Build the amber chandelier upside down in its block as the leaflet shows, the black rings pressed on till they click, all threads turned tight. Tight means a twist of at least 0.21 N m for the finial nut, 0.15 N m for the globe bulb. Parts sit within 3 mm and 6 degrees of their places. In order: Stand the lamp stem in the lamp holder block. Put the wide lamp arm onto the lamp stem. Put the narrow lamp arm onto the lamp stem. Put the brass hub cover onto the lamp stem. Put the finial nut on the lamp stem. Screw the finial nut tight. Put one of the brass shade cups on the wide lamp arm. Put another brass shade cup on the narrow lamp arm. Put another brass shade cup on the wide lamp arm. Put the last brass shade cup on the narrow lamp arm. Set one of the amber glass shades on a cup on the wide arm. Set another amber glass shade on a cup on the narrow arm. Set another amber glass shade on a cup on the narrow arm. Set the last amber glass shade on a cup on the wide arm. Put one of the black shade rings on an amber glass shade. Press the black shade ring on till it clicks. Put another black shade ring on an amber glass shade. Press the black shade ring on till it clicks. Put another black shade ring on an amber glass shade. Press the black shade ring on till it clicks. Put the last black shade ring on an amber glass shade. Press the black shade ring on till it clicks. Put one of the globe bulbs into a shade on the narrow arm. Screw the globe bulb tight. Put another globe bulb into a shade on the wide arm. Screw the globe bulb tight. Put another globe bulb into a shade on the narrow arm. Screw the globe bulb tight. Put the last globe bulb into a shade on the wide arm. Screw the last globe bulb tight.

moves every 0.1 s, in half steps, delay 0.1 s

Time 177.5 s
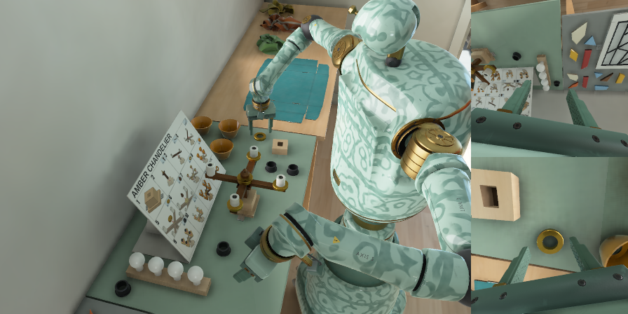C541 R519756580500600500402500483069e570657610 L500685371462588528442501419062e590645337

hold
hold
hold
R498516499
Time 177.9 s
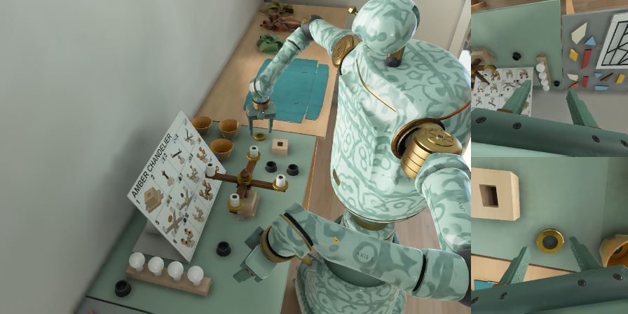C541 R519755580499600500402500483069e570657610 L500685371462588528442501419062e590645337

R498530499498500499500
R500526500
R500510500
R500504500
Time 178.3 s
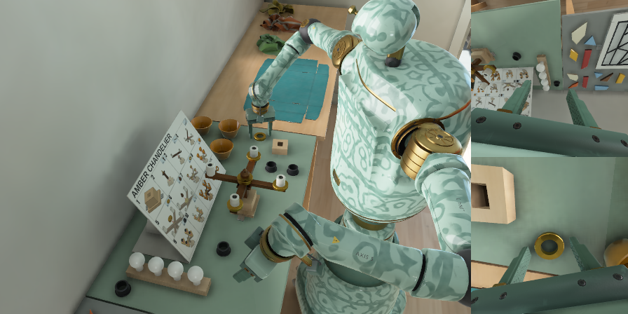C541 R519760580500600500402500483069e568661609 L500685372462588528442501419062e590645337

R500504500
R500502500500502500460
R500500500500502500460
R501500498500500500460
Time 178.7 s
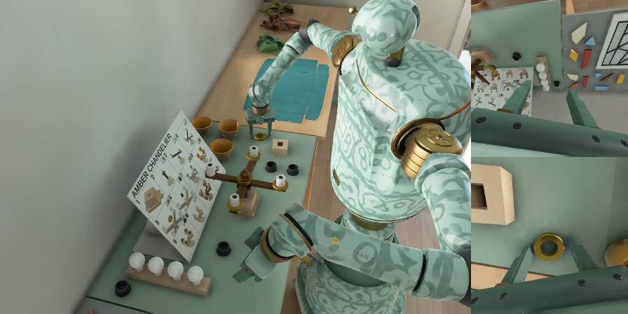C541 R519761580500600500401500484050e568661609 L500685371462588528442501419062e590645337

R501500498500500500490
R500500500500500500490
R500500500500500500490
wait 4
R498476493500498500500
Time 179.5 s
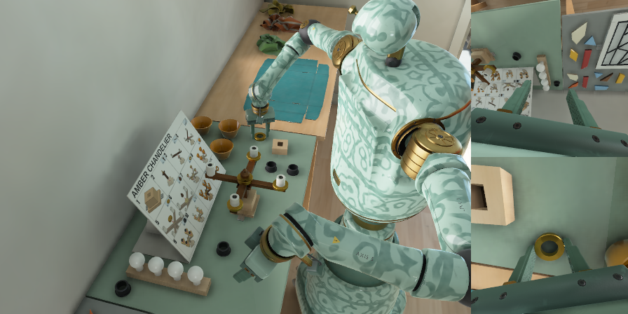C541 R519761580500600500401500483049e568661609 L500685371462588528442501419062e590645337

R491452482500494500500
R477442458500488500500
R463446434500484500500
R453446415500478500500
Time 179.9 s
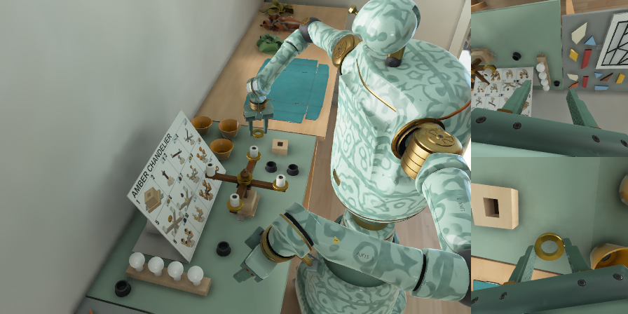C541 R516751573500600500403500477049e568659609 L500684371462588528442501419062e590645337

R448446406500474500500
R447444403500474500500
R449444402500474500500
R447442400500474500500
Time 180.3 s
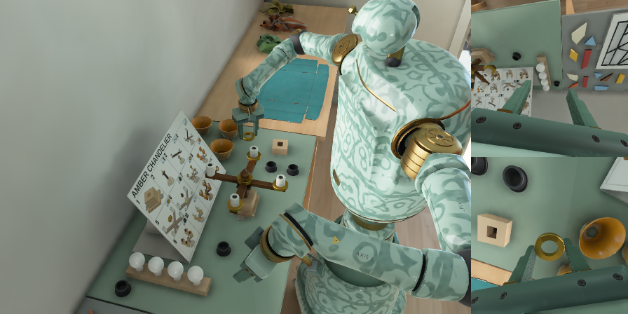C541 R505740554500600500408500460049e558668604 L500685371462588528442501419062e590645337

R446444402500474500500
R446444402500474500500
R447444403500474500500
R449442402499474502500
